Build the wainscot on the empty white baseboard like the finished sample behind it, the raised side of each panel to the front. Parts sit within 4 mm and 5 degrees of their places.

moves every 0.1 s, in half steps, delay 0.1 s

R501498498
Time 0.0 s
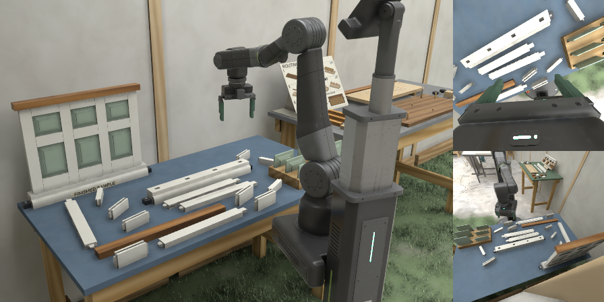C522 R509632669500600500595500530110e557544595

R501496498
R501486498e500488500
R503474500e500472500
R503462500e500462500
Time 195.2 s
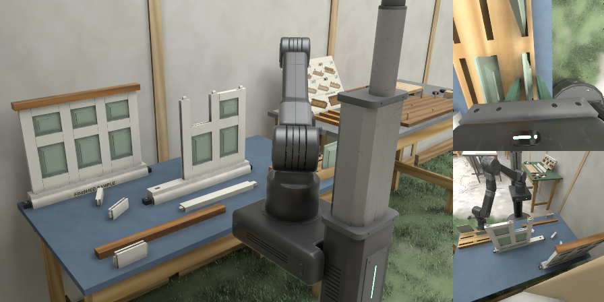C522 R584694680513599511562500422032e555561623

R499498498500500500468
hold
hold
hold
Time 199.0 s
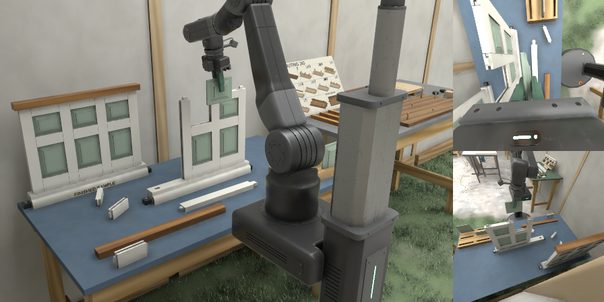C522 R491601663513599511562500422013e514515575

R467484515
R480492513
R492498506
hold
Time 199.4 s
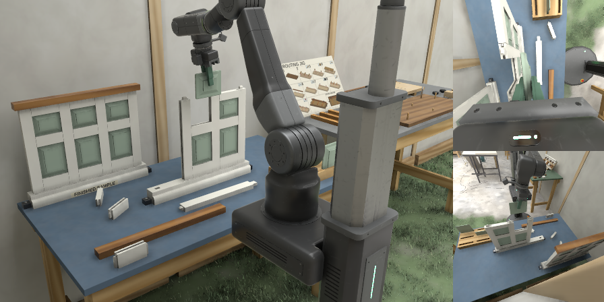C522 R483597667513599511562500422013e510518578

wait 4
R502498499
hold
hold
hold
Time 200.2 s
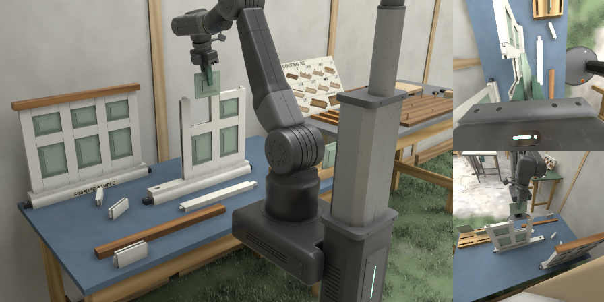C522 R483598667513599511562500422013e510518578

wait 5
R492498510
R481500522
R474502532
R471502536
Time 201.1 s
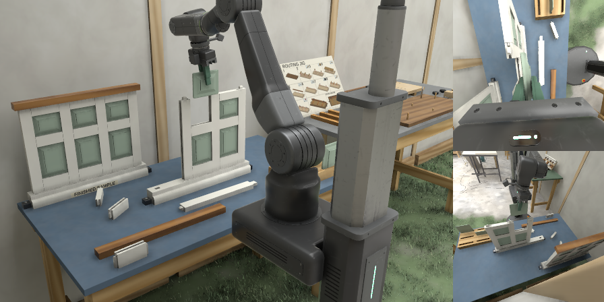C522 R480598671513599511562500422013e508521580

R475502531
R480502523
R487500513
R494500506
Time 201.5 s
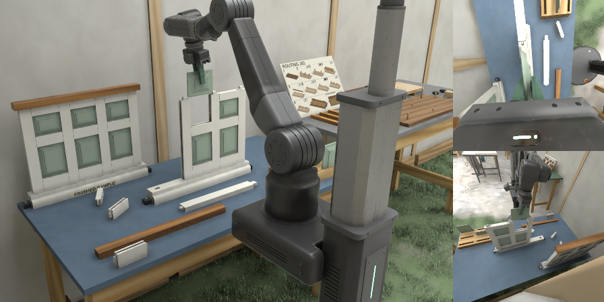C522 R474599677513599510562500422013e503527587

R499502503
R502506499
R501510497
R501510497
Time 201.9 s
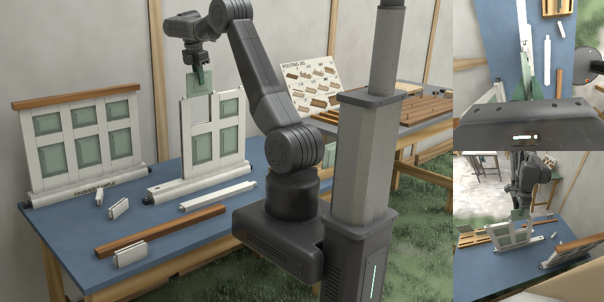C522 R474600678513599511562500422013e503528588

R501514497
R502518499
R502528499
R502538499
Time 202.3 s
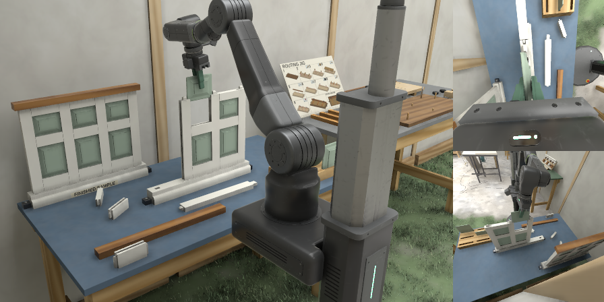C522 R474604678513599511562500422013e502529588

R501550497
R501560497
R501564497
R502562499
